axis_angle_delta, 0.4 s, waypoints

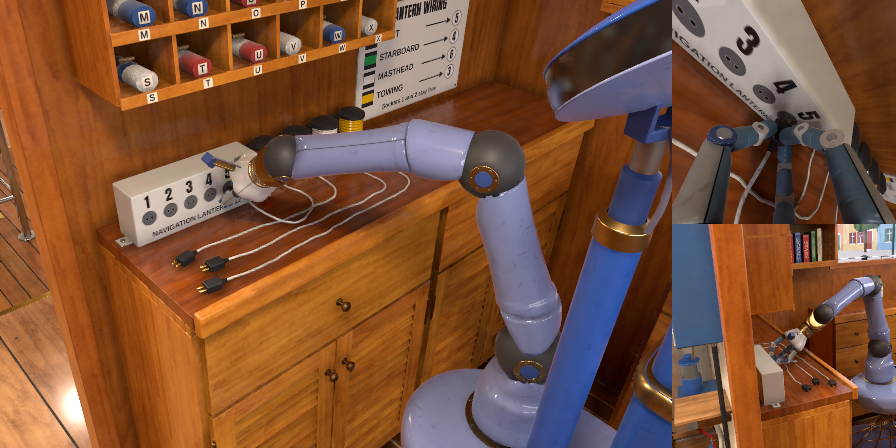R 649 155 68, 78 -14 -61, 13 -92 37, 10, tips 0 -17 145, 3 2 138, -15 10 145. Base. Camera -248 764 691, 59 -59 -55, -68 -73 4

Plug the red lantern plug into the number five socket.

position: 0.8 -0.1 0.0; rotation: 0.42 -0.47 -0.78 0.1; gripper: 0.0; thumb: 0.0 2.3 -1.4; index: -1.1 -0.7 -0.8; middle: 2.6 -2.0 -2.0
base: 0.0 0.0 0.0
